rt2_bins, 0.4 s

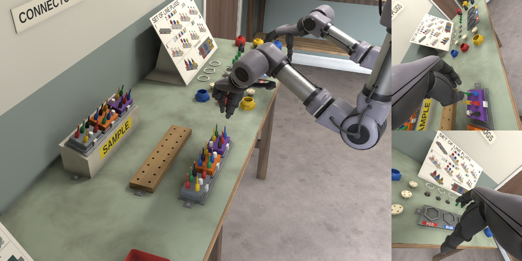R 514 -233 142, 23 0 -97, 97 -10 23, 96, tips 15 -12 123, 26 105 124, 5 106 125, -16 106 122, -40 102 103. L 453 250 130, 15 15 -98, -71 71 0, 15, tips 15 -32 124, 22 -62 125, 5 -62 125, -11 -40 66, -27 -38 59. Base. Camera -78 1185 786, 47 -68 -56, -82 -57 0

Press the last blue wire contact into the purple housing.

0 128 128 128 128 128 128 0 128 128 128 128 128 128 128 128 128 128 128 128 128 128 128 121 136 139 128 128 130 180 128 135 128 129 122 128 128 121 128 128 128 128 128 128 128 128 128 128
